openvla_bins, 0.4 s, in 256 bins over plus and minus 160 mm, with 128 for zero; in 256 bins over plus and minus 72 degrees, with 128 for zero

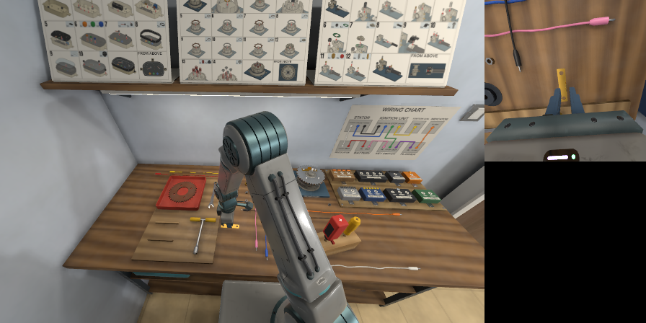R -57 273 777, 1 76 66, -5 65 -75, 17. Base. Head 2 41. Camera 761, 0 -75 -66

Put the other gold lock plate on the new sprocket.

127 133 131 128 128 128 38 128 128 128 128 128
